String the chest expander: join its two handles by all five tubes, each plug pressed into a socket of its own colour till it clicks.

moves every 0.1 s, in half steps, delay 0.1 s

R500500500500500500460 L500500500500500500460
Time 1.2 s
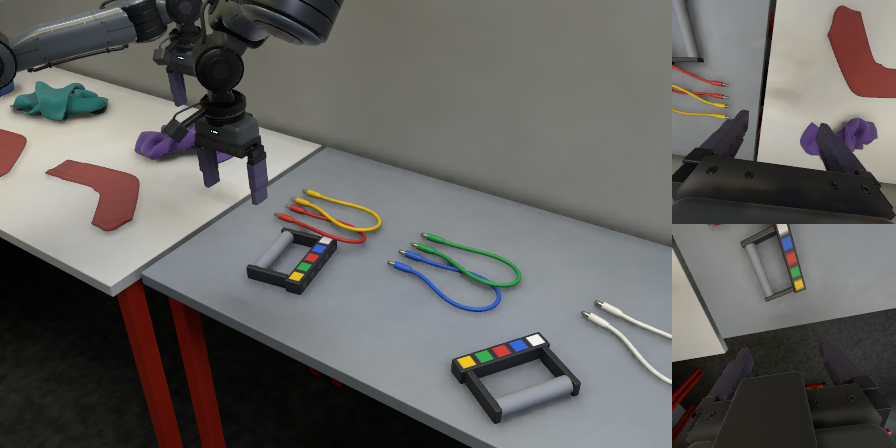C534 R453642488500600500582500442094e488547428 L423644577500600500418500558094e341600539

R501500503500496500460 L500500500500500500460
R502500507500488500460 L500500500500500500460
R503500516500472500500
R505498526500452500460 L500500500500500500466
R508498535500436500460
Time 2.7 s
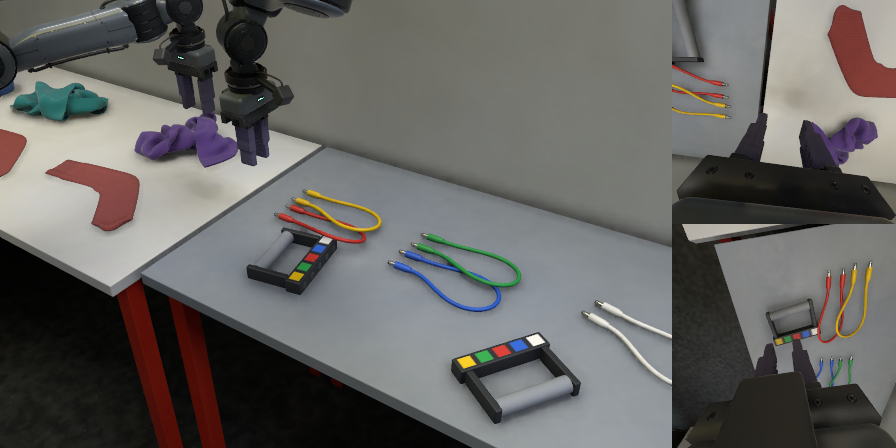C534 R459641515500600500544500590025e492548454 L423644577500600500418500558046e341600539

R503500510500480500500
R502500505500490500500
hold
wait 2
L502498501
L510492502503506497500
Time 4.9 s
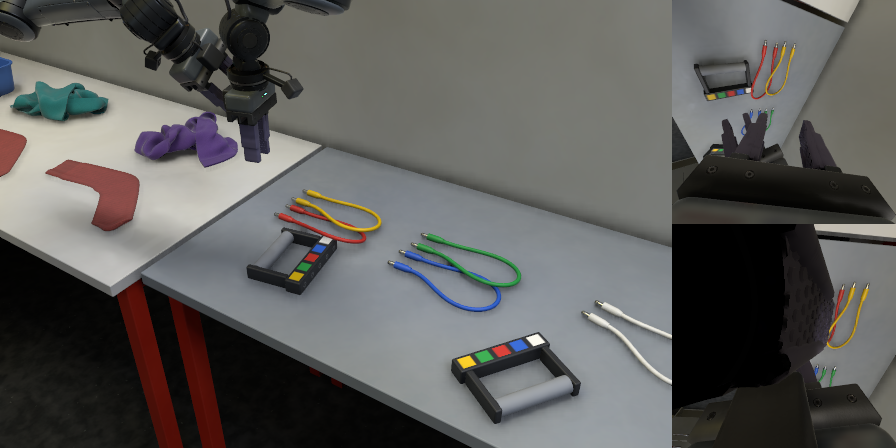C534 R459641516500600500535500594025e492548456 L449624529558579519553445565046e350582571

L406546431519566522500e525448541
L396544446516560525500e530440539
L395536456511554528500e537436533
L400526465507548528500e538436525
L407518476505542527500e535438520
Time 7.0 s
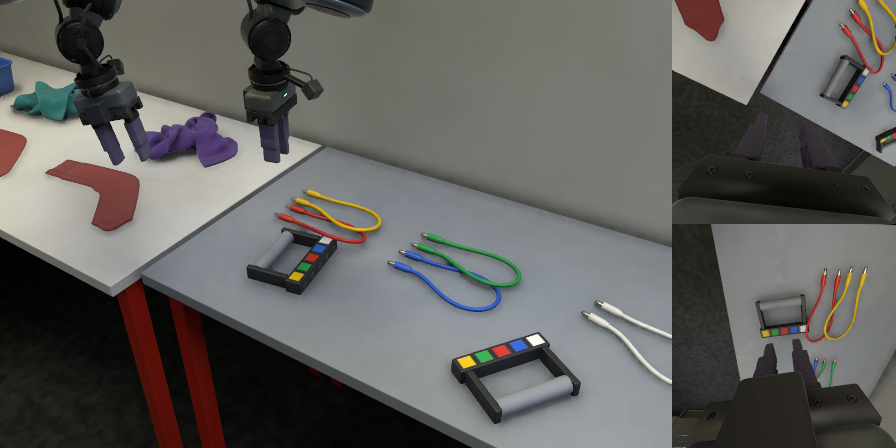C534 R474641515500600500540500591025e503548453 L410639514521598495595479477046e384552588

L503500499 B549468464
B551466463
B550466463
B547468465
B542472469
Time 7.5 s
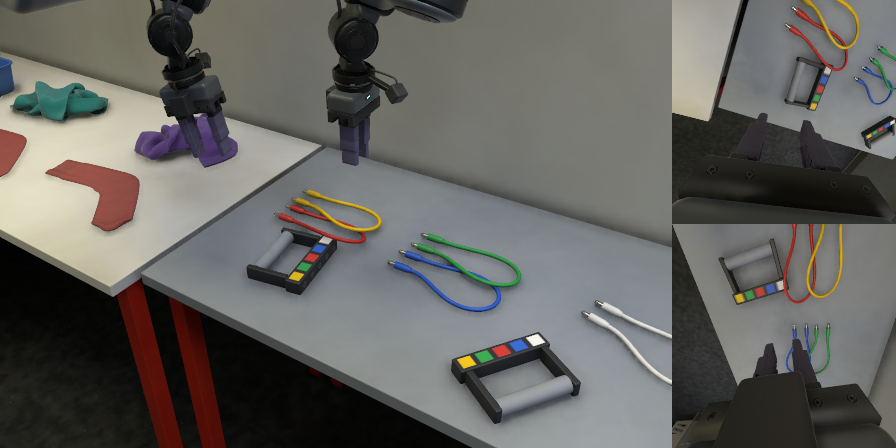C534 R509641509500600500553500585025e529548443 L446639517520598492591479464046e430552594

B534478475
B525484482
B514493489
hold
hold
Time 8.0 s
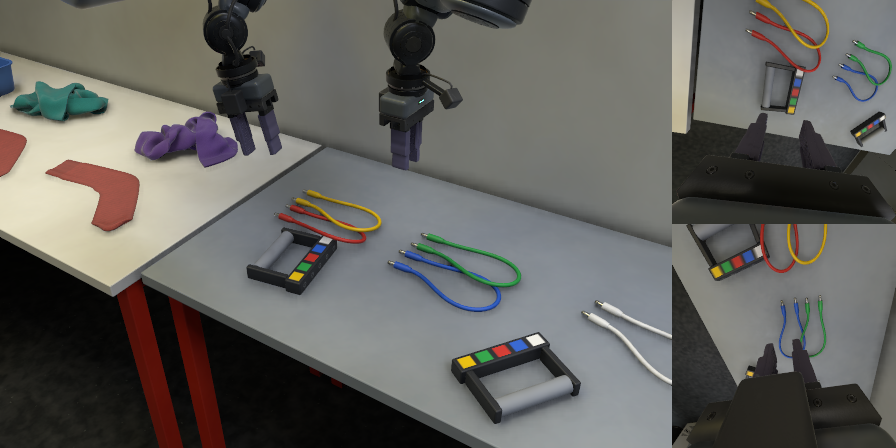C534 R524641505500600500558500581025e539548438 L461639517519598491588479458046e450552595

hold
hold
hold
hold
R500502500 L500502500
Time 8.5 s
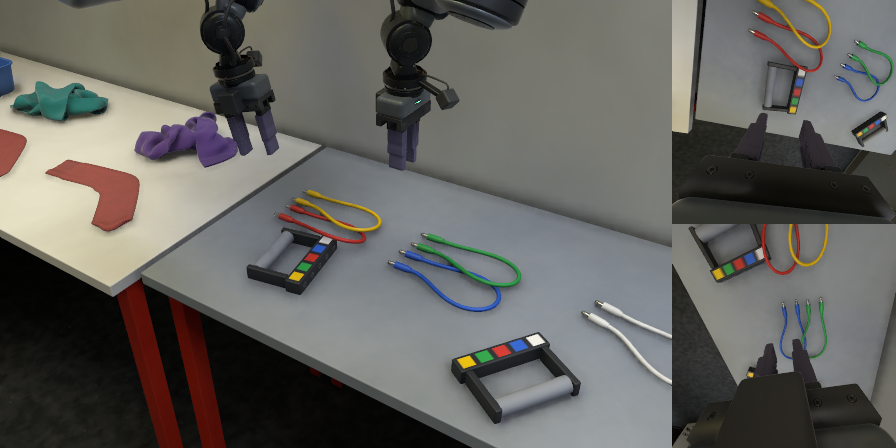C534 R523641505500600500558500582025e539548438 L460639517519598491588479458046e449552595

R500508500e500508500 L500508500e500508500
R500518500e500520500 L500518500e500520500
R500530500e500532500 L500530500e500530500
R500540500e500538500 L500540500e500538500
R500550500e500544500 L500550500e498546499
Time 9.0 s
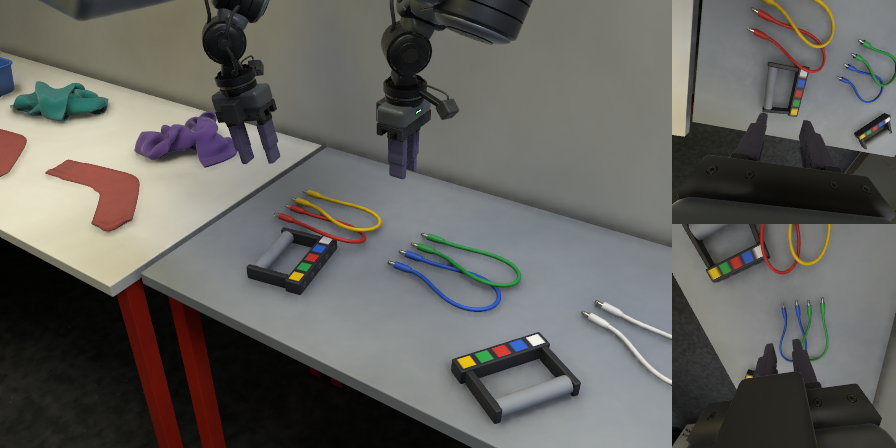C534 R523648505500600500558500582025e539554438 L461646517519598491588479458046e449559595

R500552500e500546500 L498550499e497548501
R498548499e500546500 L500546500e497546501
R500542500e500542500 L500542500e500542500
R500540500e500540500 L500542500e500540500
R500538500e500538500 L500538500e500538500
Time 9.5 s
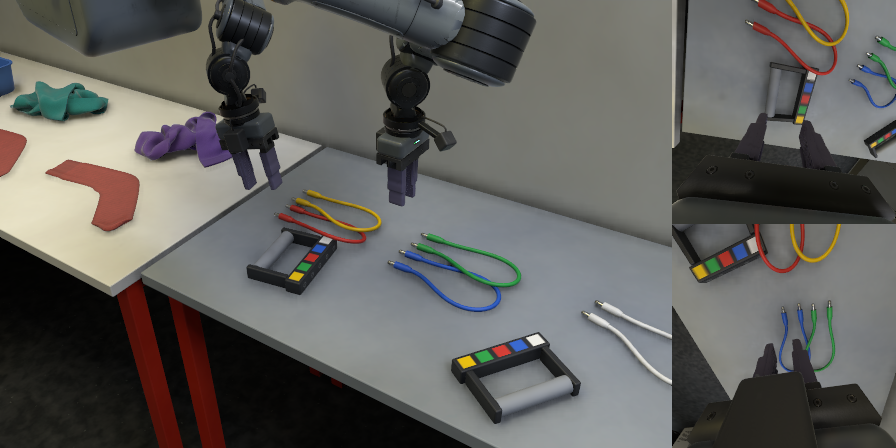C534 R523661505500600500558500582025e539567438 L460659517519598491588479458046e449572594

R500538500e500538500 L499538502e500538500
R500540500e500540500 L500540500e500540500
R500538500e500540500 L502538501e500538500
R500536500e500538500 L500536500e500538500
R500538500e500540500 L500538500e500540500
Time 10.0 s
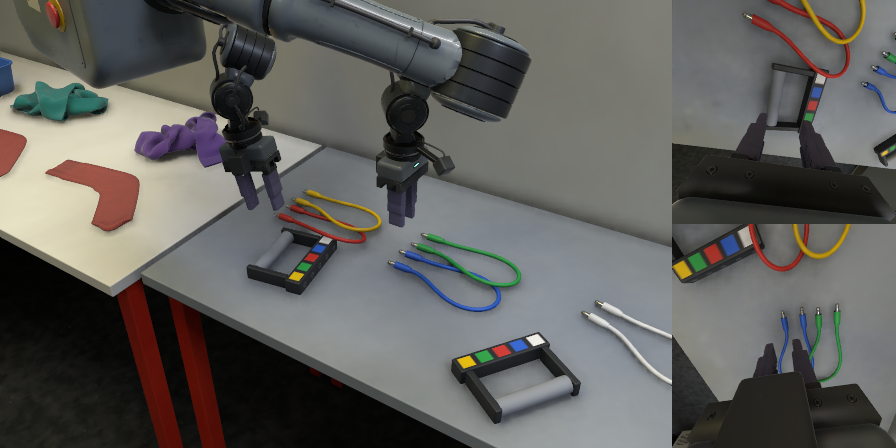C534 R523671505500600500558500582025e539578438 L461670517519598491588479458046e449582595

R500540500e500542500 L500540500e500540500
R500542500e500542500 L500542500e500540500
R500538500e500538500 L500538500e500538500
R500536500e500536500 L500536500e500538500
R500530500e501534498 L500530500e502534501
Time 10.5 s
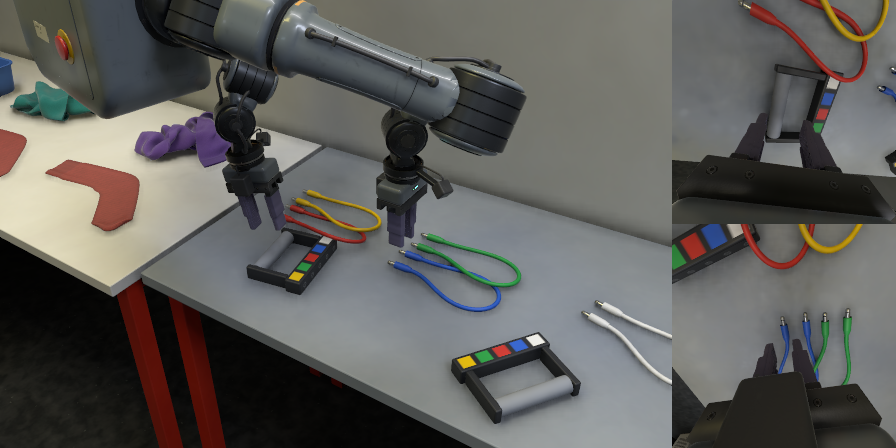C534 R523682505500600500558500582025e538589438 L460681517519598491588479458046e449593595

R500520500e503528499 L500520500e504524500
hold
hold
hold
hold
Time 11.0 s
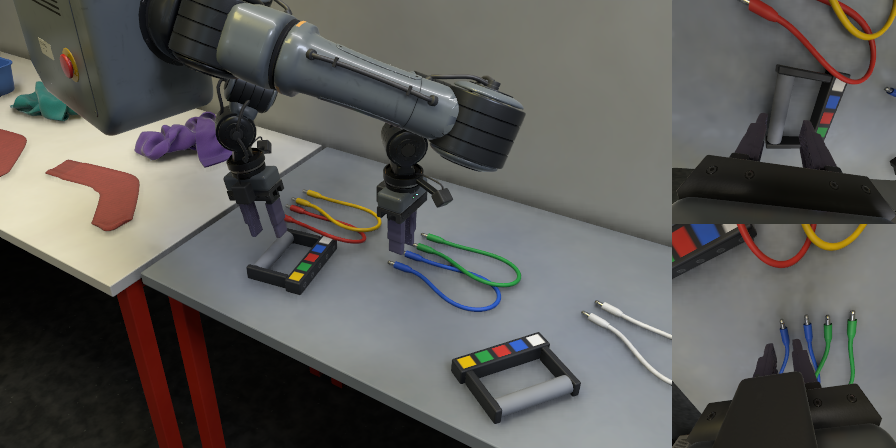C534 R523685505500600500558500581025e539592438 L461683517519598491588479458046e449596594

hold
R503520499 L497520501500500500497
R505538498 L497538503
R503544499 L497544501
R502540501 L503540499
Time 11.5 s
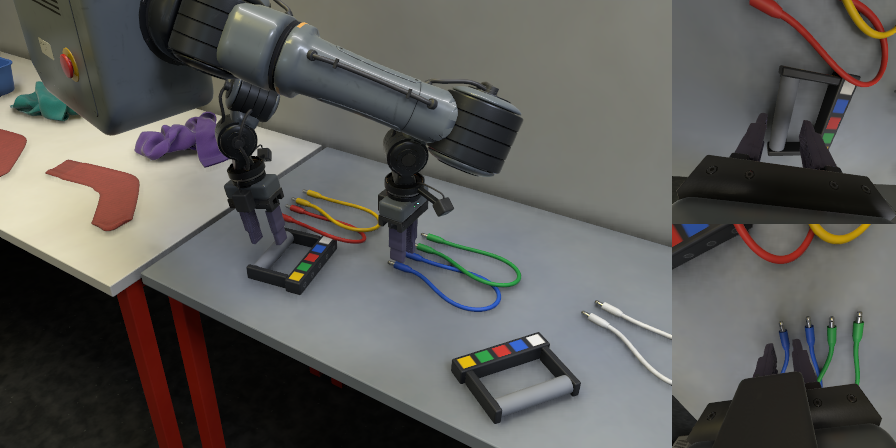C534 R523691505499600500558501582025e538595438 L460690517519598491588479458043e447600595

R503536499 L507536498
R501532498 L507532498
R500518500 L503518499
hold
L500500500
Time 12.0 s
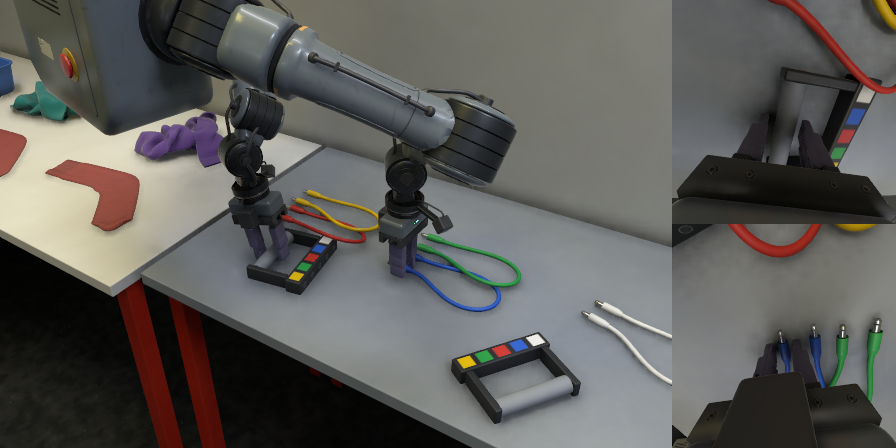C534 R524698505500600500558501582025e537598439 L461696517519598491588479458043e446604594

R500500500501500498475 L501500498500500500460
L501500498500500500460
L500500500500500500460
hold
hold
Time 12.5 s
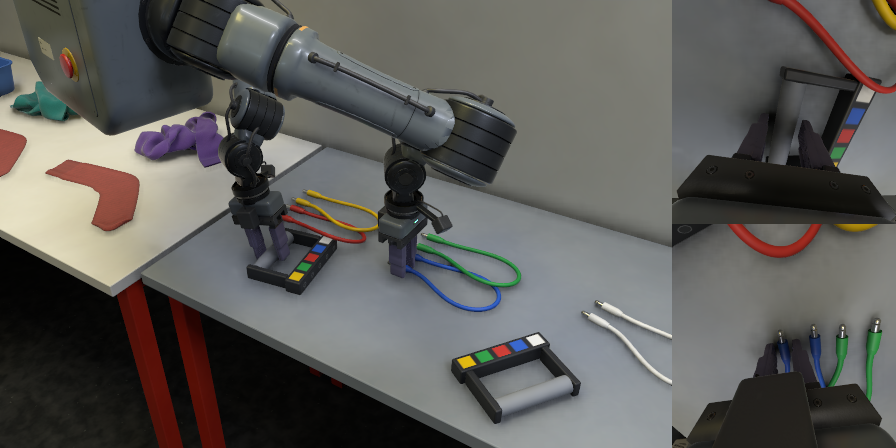C534 R524698505500600500558500582014e537598439 L461696517519598491588479458031e446604594

L500500500500500500469
hold
hold
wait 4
R500484500 L484500503
R500464500 L466500504500496500500
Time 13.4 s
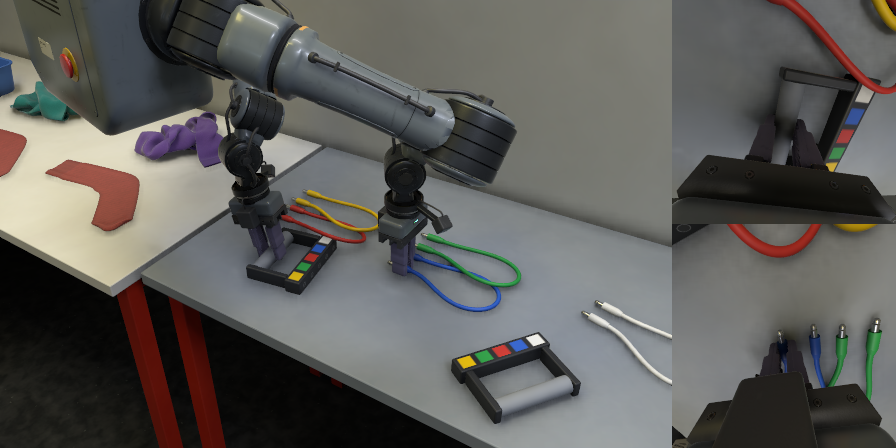C534 R524697505500600500558500582013e537597439 L461696517519598491588479458027e446604594

R497440501 L450500507500494500500
R491424501499498502500e515458499 L440500507500494500500
R467428507499494502500e521450518 L434500510500494500500
R439446514500490500500e523452541 L434500510500494500500
R419478517500488500500e520466561 L434502510500492500500
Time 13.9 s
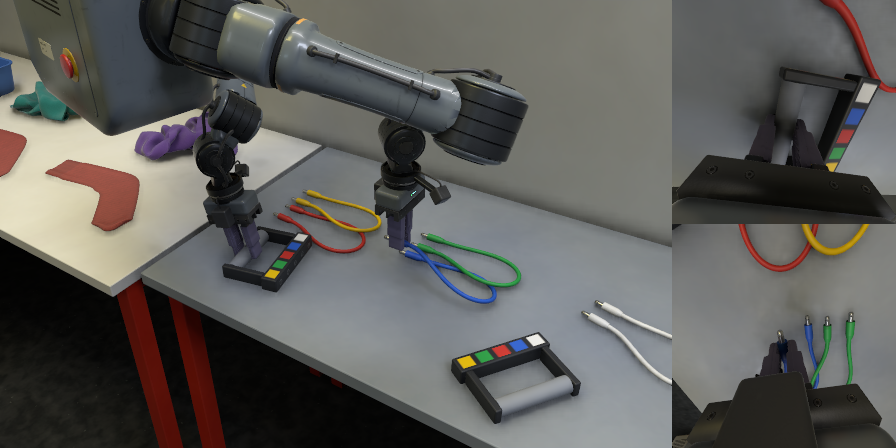C534 R519680506500600501555499583013e541586442 L446696519519598492591479463027e441608597

R410506518499486502500e512490577 L436500510500494500500
R406520518499484502500e507500590 L452500508500496500500
R405522520500484500500e498514596 L468500505500496500500
R408522519500486500500e488530594 L486500503
R408522519500486500500e483524603 L496500500
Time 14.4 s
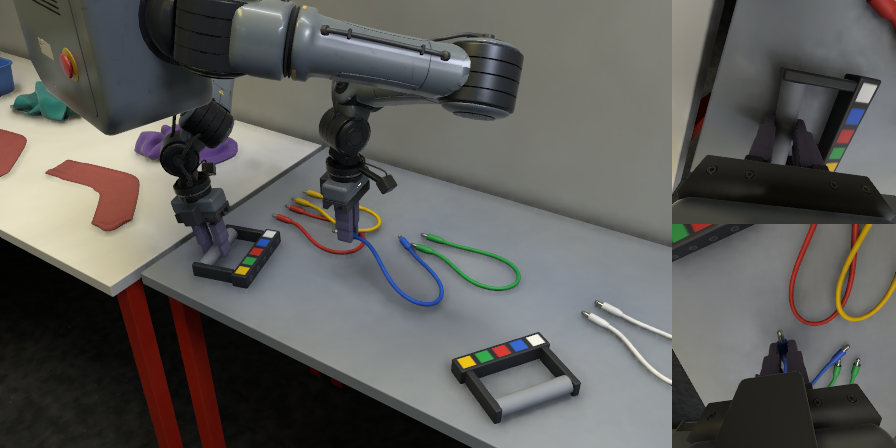C534 R493683511500600500543500590013e542588466 L433696521520598493592479468027e438612597

R413522516500486500500e477522600
R423522516500488500500e471530583
R442528512499492502500
R460530511500496500500
R472530507500498500500
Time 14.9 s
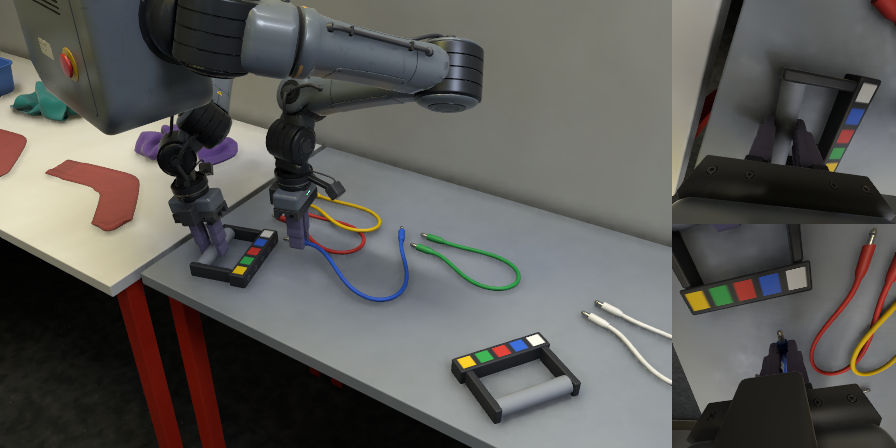C534 R473690515500600500533500594013e535596486 L432696521519598493592479468027e438612597

R481528506
R492516504
R497504501
hold
hold
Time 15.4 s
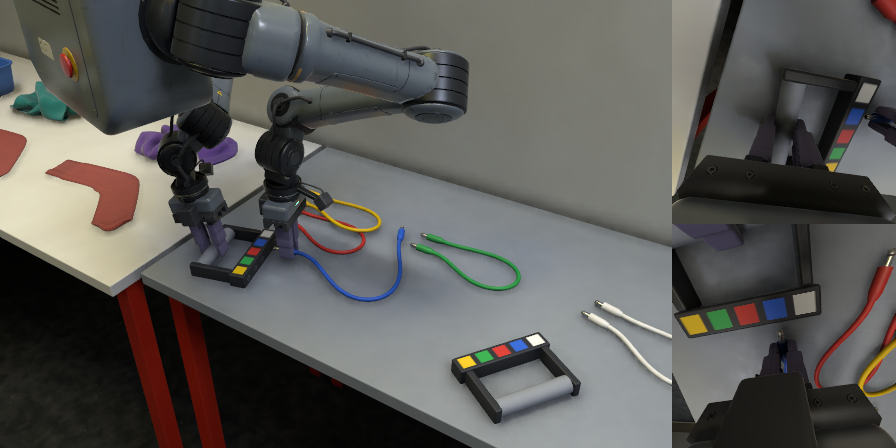C534 R469694516500600500533500594013e533600488 L432696521519598493592479468027e438612597

R492506504
R486510508
R484508509
R485502507
R485500505
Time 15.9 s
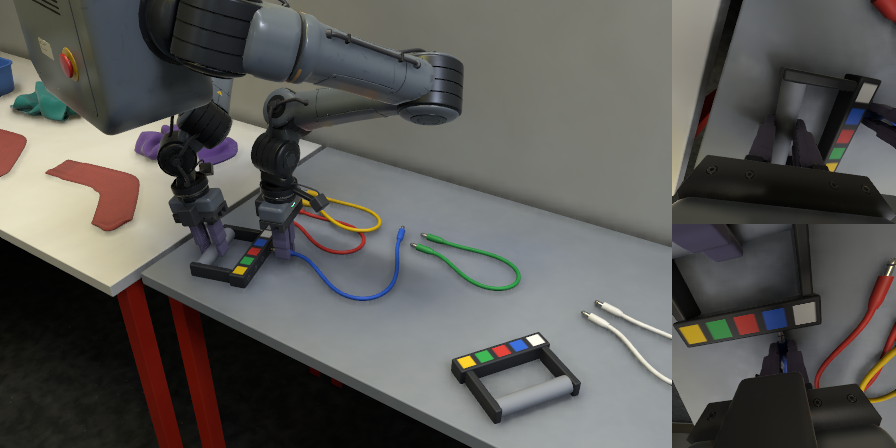C534 R466696518500600500533500594013e530602491 L432696521519598493592479468027e438612597

R485500505502498501500
R480500507501498503500
R475500510500498504500
R474500514500496504500
R471500515502496505500
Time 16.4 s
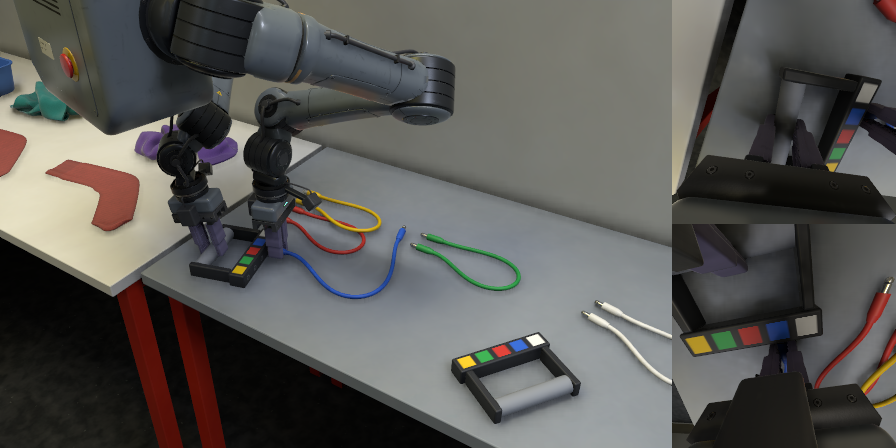C534 R463696519500600500531500595013e528603495 L432696521519598493593480469027e438612597

R474500512
hold
hold
hold
R494500500500502504500
R502498494501504503500
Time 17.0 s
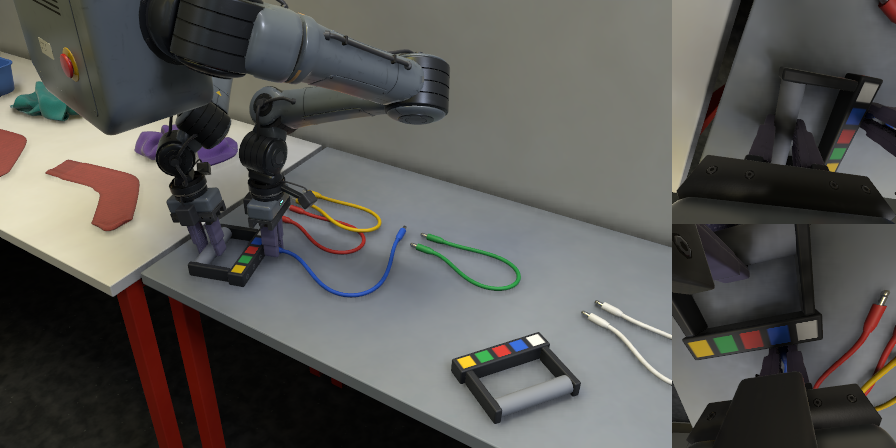C534 R462696520500600500530500595013e527603495 L431696521518598494593481470027e438612597

R512498490500506500500
R517498489
R513500494500502500500
R508500496
R505500498499500497500
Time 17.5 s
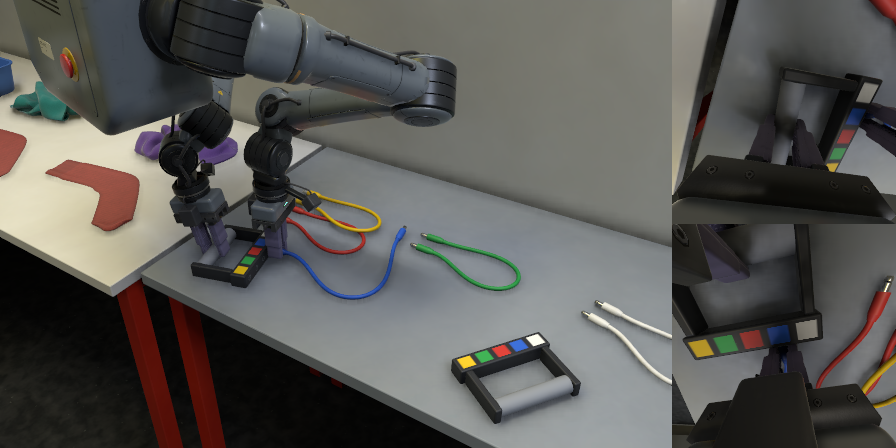C534 R464696518499600500533500594013e529603492 L433696521520598493592479467027e438611597

hold
hold
R507500498499500497512
hold
hold
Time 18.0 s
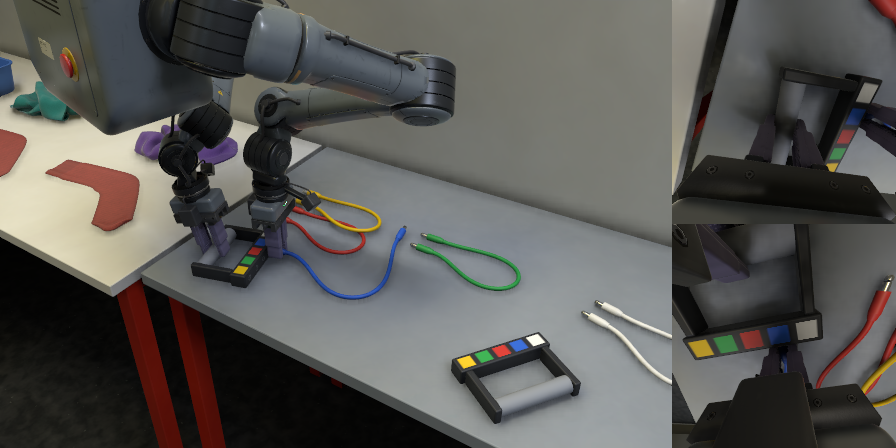C534 R464696518500600500533500594013e529603493 L433696521520598493592479467027e438611597

hold
R500500500500500500500
hold
R500498500e502492507
R503480499e506470519
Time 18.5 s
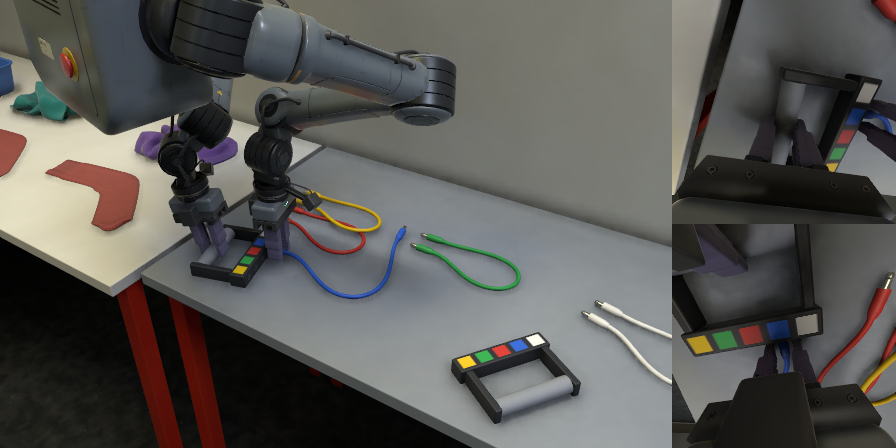C534 R464696518500600500533500594025e529602493 L432696521519598493593480468027e438612597

R508460496e511452521
R532452489500502500500e529444492
R558454477500506500500
R581470466500510500500
R595490463500510500500
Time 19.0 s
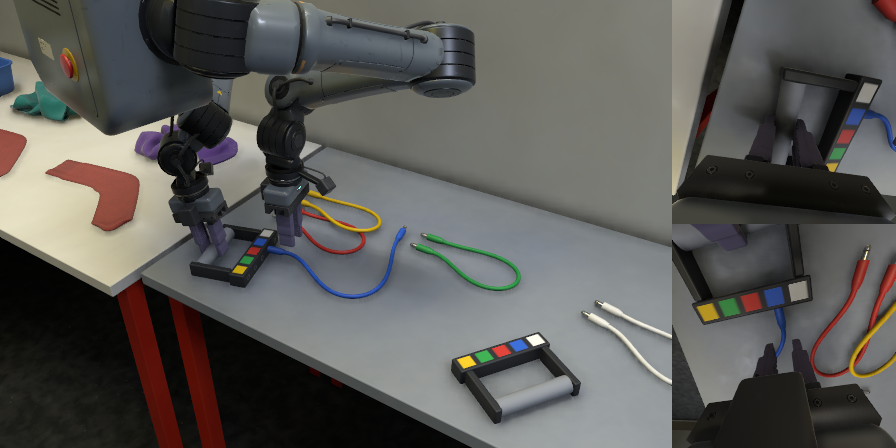C534 R476685513501600500537500593025e538588485 L432696521519598493593480468027e438612597

R598500460500510500500e536476370
R598502460500512500500
R598502460500512500500
R600500461500510500500
R600500461500510500500
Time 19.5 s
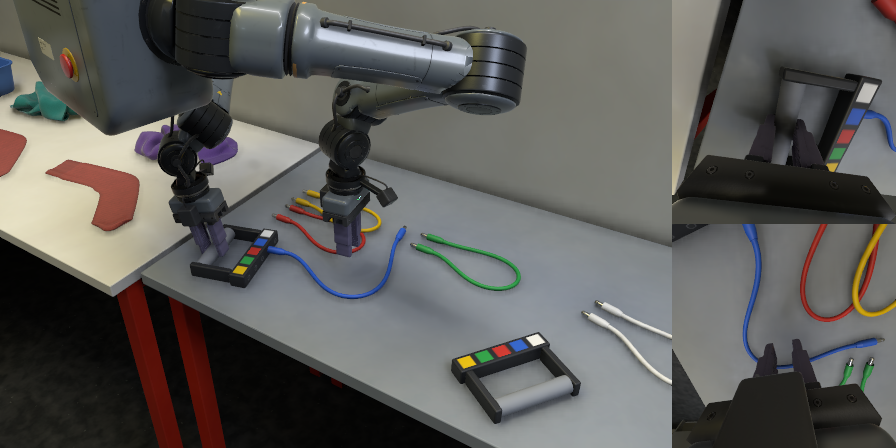C534 R504685502500600500547500588025e544581451 L432696521519598493593480468027e438612597

R600500461500512500500
R600500461500512500500e487474427
R600500461500512500500e486476441
R598500462500512500500
R598502460500510500500
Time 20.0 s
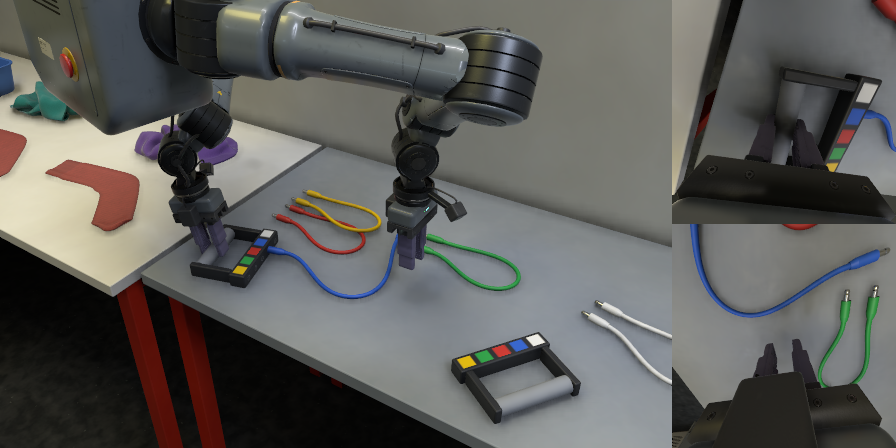C534 R532685491500600500557500582025e540574430 L432696521519598493593480468027e438612597

R600502461500510500500
R600500461501512498500
R599498463501512498500
R600500461500510500500e501490498
R600500461500510500500
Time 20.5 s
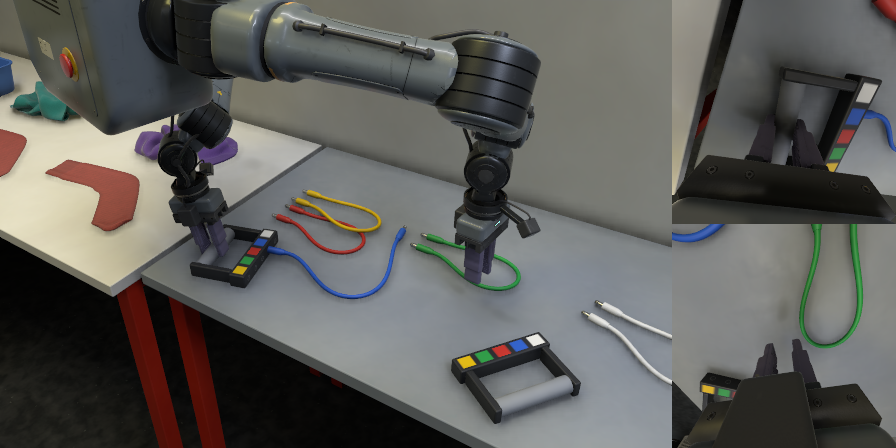C534 R560685480499600500565500576025e538572424 L432696521519598493593480468027e438612597

R600500461499512497500
R598500460498512499500
R598500462500510500500
R597500464501510498500
R592500464501512498500
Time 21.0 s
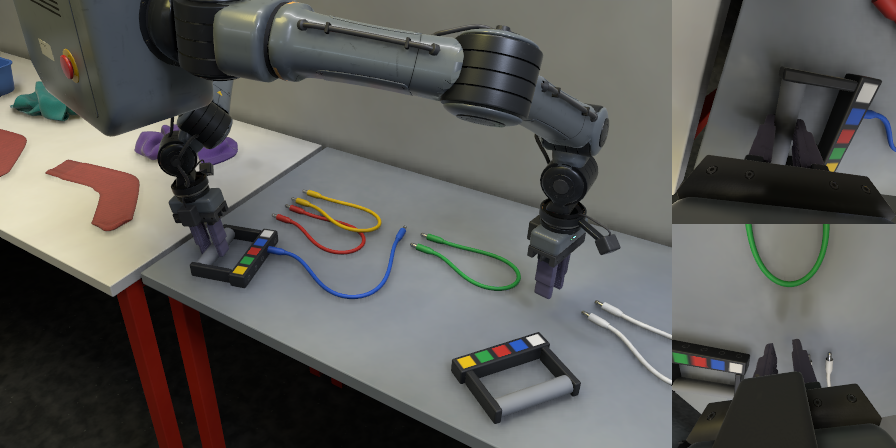C534 R587685469500600500572500569025e540574430 L432696521519598493593480468027e438612597

R575500471500510500500
R553500479498506499500
R532500489
R518502492
R513502494500502500500
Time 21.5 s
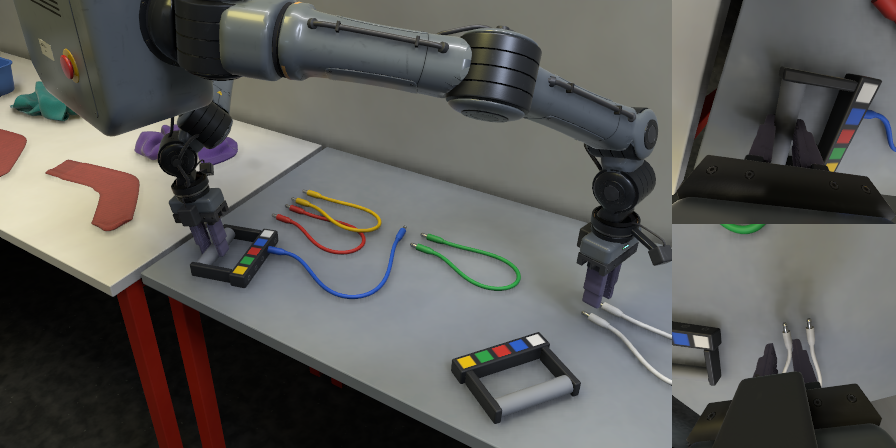C534 R601685464500600500576500565025e543577439 L432696521519598493593480468027e438612597

R512500496
hold
hold
R501500498
hold
R500502500
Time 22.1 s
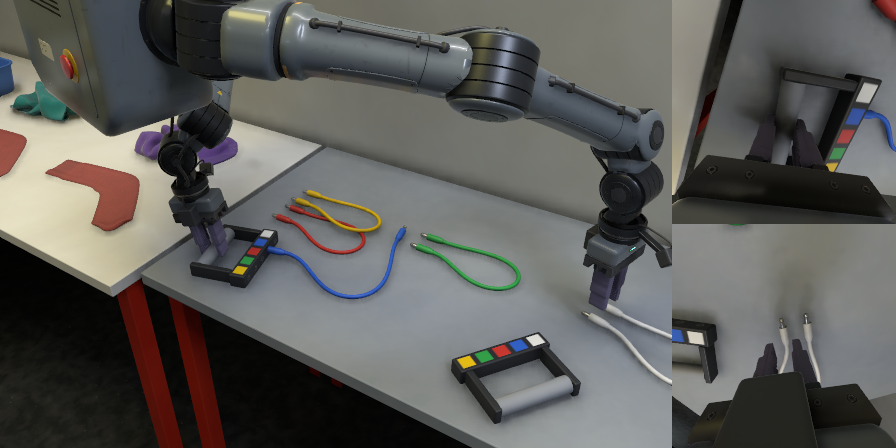C534 R602685463500600500576500565025e543577440 L432696521519598493593480468027e438612597

R502518501
R502534501
R500540500
R500538500
R500534500
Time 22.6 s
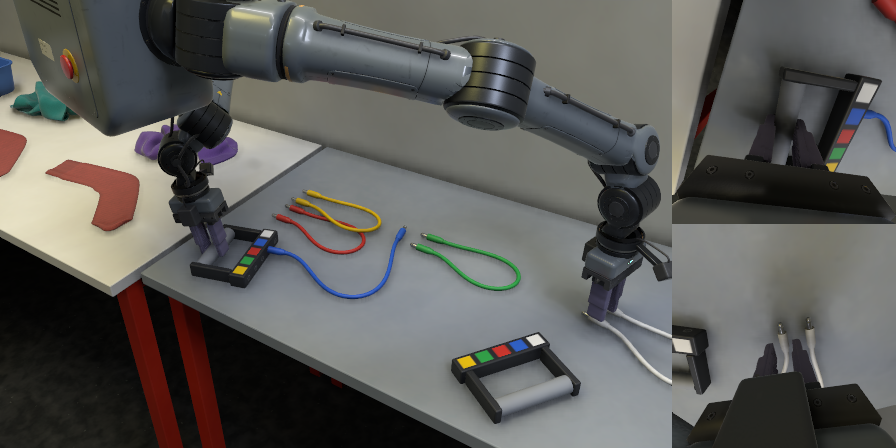C534 R603693463499600500576501565025e543583445 L432696521519598493593480468027e438612597

R502530501
R500518500
hold
hold
R503500499501500498475
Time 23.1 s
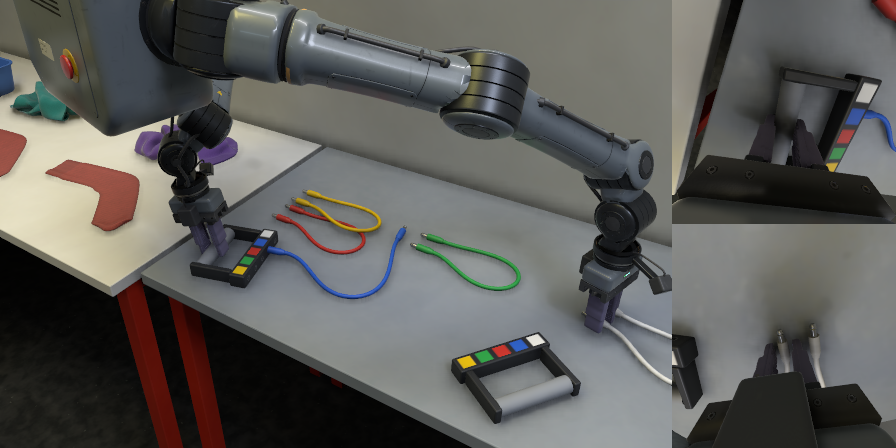C534 R603698463500600500576500565025e542586447 L432696521519598493593480468027e438612597

hold
hold
hold
hold
hold
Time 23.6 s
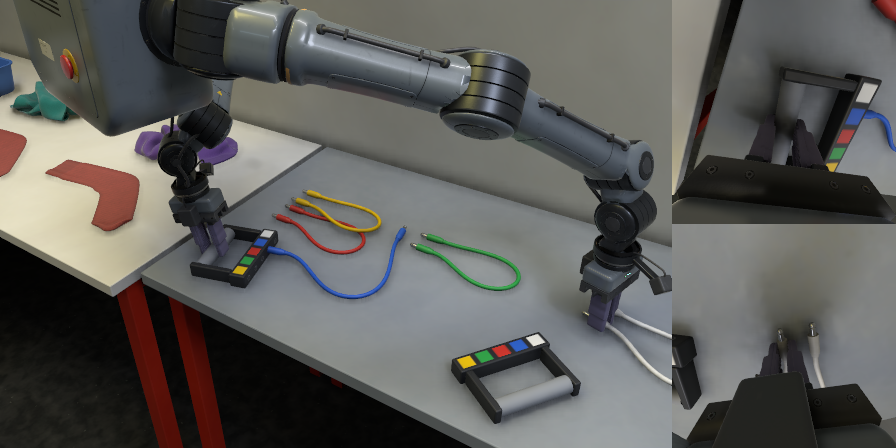C534 R603698463500600500576500565013e542586446 L432696521519598493593480468027e438612597

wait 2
R500482500
R499460502e506466483
R499434502
R493418502
R473416505499496502500
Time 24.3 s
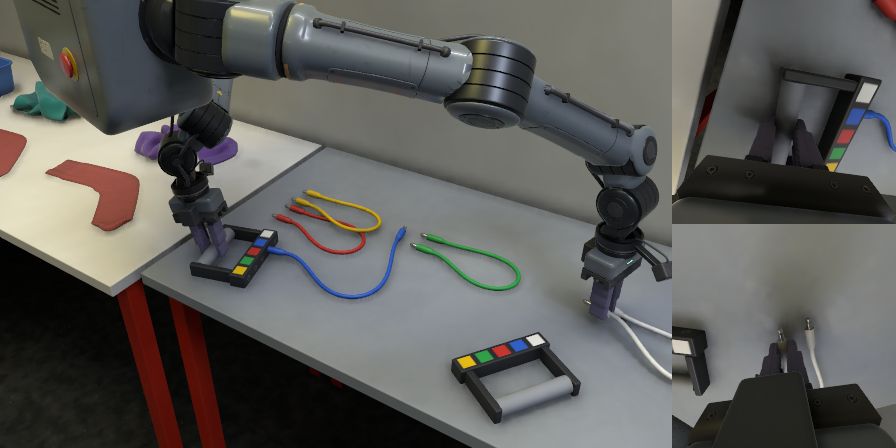C534 R602687464501600500576499564013e543576439 L432696521519598493592480468027e438612597

R449424511499494502500
R425450517499492502500
R407478521499490502500
R399492524499490502500
R402498523502490501500
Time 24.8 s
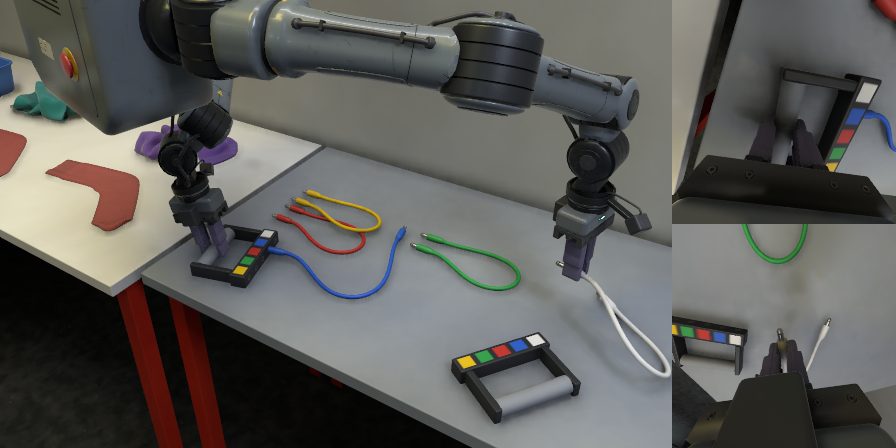C534 R584673468500600499572500570013e537568421 L432696521519598493593480468027e438612597

R402500523502488501500e484494464
R400500522499488502500
R401500525499490502500
R400502522499490502500
R400500522502488501500
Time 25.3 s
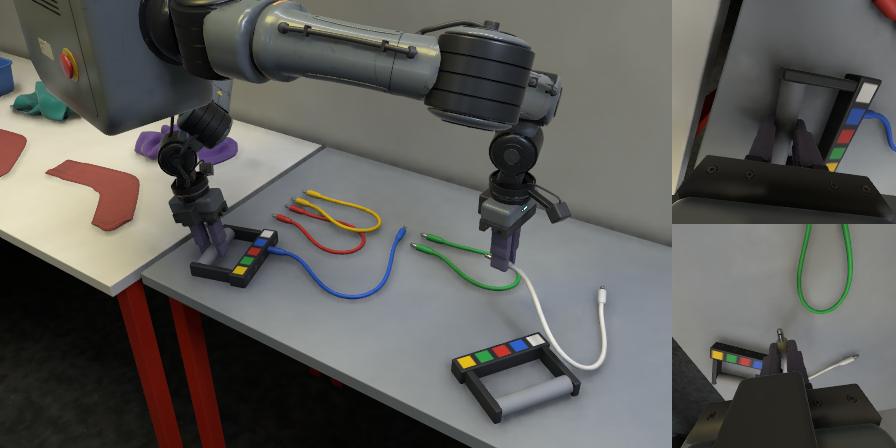C534 R556672474500600500564500577013e533568414 L432696521519598493593480468027e438612597

R402500523502488501500
R403502526499490502500
R404504533499490502500
R406508540500488500500e527502547
R410512545500488500500
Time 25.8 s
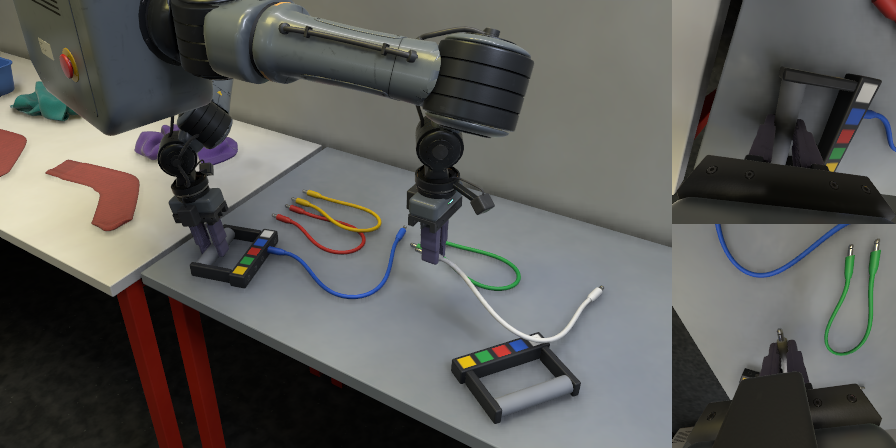C534 R529673482500600500555500583013e536570419 L432696521519598493593480468027e438612597

R416514552500490500500
R419518557499490502500
R422522560500488500500
R425524564502488501500e520528618
R425522564502490501500
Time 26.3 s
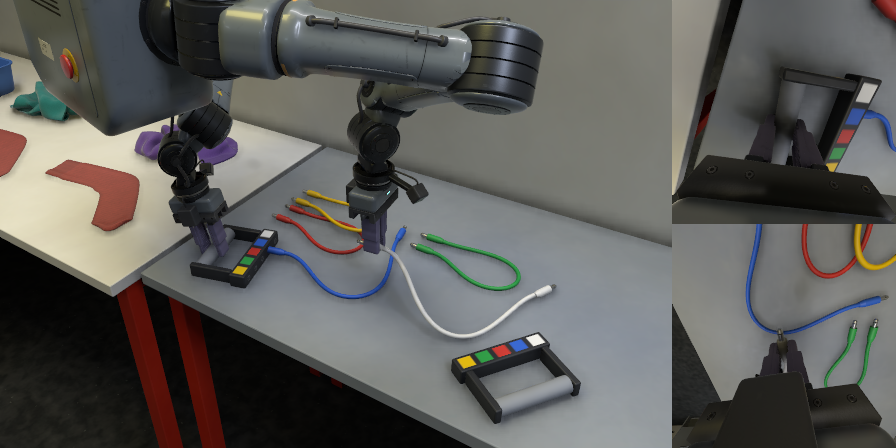C534 R505678497500600500546500589013e544576447 L432696521519598493592480468027e438612597

R425522564500490500500
R423522563500488500500
R425522564500488500500
R428524561500490500500e471532611
R435524555500492500500
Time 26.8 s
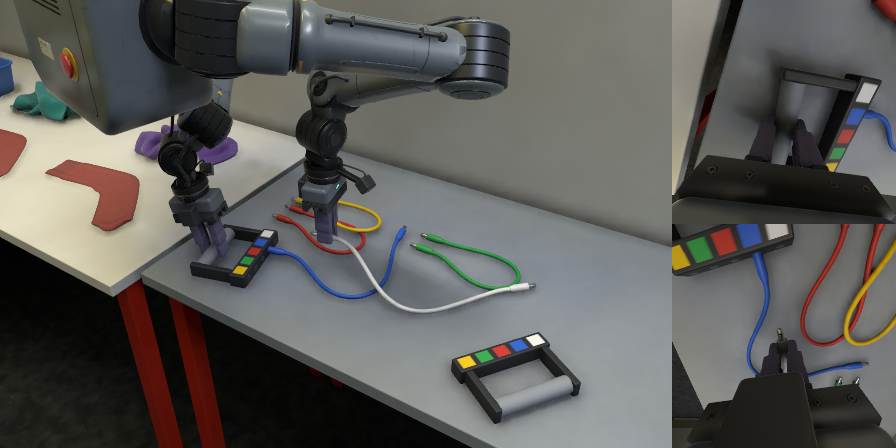C534 R485684515500600500536500593013e540586481 L432696521519598493592480468027e438612597

R447526540500494500500
R460530526
R474532512
R483528506
R490516503
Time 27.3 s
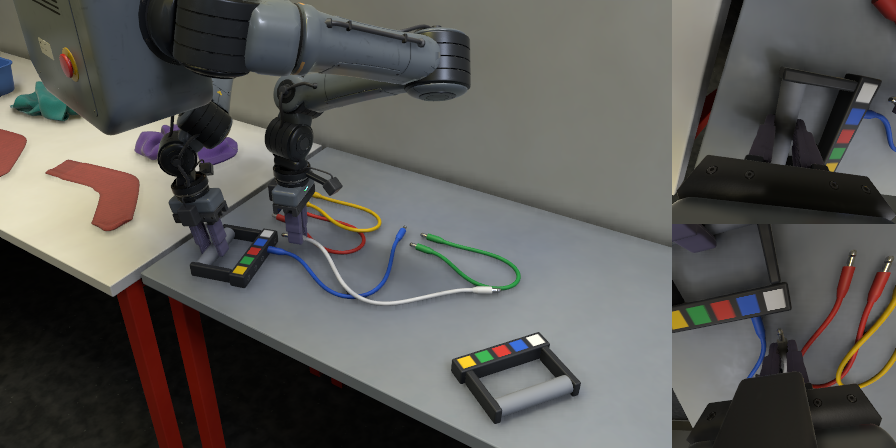C534 R473693523500600500533500594013e533595493 L432696521519598493593480468027e438612597

hold
R502500501
R502500501
R499502502
R494506504
